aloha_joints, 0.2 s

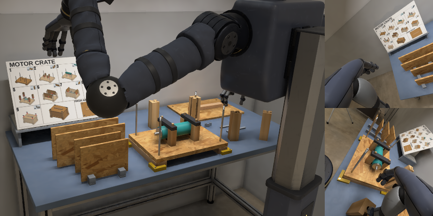R joints 27 86 -62 109 113 -32 -64, 373 -353 193, 0 1 -100, 48 88 1, 62, tips 15 8 124, 24 86 125, 7 85 125, -10 40 66, -21 39 60. L joints 12 66 27 119 71 -100 17, 427 445 495, 0 0 -100, -100 0 0, 96, tips 15 12 123, 21 -106 124, 4 -106 125, -13 -107 122, -28 -104 102. Torso joints 848. Base. Camera -521 986 737, 67 -66 -35, -69 -72 4
[0.216, 1.156, 0.469, 2.075, 1.242, -1.752, 0.292, 1.00, 0.015, 0.012, 0.123, 0.021, -0.106, 0.124, 0.004, -0.106, 0.125, -0.013, -0.107, 0.122, -0.028, -0.104, 0.102, 0.464, 1.505, -1.089, 1.907, 1.973, -0.564, -1.115, 0.65, 0.015, 0.008, 0.124, 0.024, 0.086, 0.125, 0.007, 0.085, 0.125, -0.010, 0.040, 0.066, -0.021, 0.039, 0.060, 0.848, 0.000, 0.000, 0.000]

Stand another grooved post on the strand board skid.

[0.215, 1.155, 0.471, 2.075, 1.241, -1.753, 0.291, 1.00, 0.015, 0.012, 0.123, 0.021, -0.106, 0.124, 0.004, -0.106, 0.125, -0.013, -0.107, 0.122, -0.028, -0.104, 0.102, 0.428, 1.511, -1.101, 1.847, 2.037, -0.505, -1.154, 0.65, 0.015, 0.008, 0.124, 0.024, 0.086, 0.125, 0.007, 0.086, 0.125, -0.010, 0.041, 0.065, -0.022, 0.039, 0.060, 0.848, 0.000, 0.000, 0.000]
